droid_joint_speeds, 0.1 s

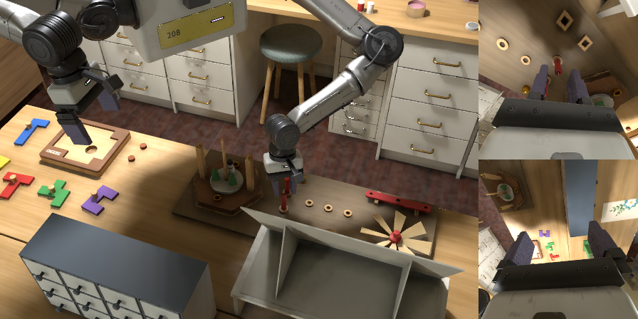R joints -7 122 16 127 -61 65 -2, 389 -343 525, 18 12 -98, 66 -75 3, 94. L joints 64 28 -107 110 -137 68 75, 408 65 109, 22 -8 -97, -35 -94 0, 35. Torso joints 732. Base. Camera 1169 -419 1149, -63 30 -72, 47 88 -5

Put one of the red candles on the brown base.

[0.00, 0.00, 0.00, 0.00, 0.00, 0.00, 0.00, 0.00, -0.03, -0.04, 0.00, -0.06, -0.01, -0.02, -0.01, 0.63, 0.000, 0.000, 0.000, 0.00]
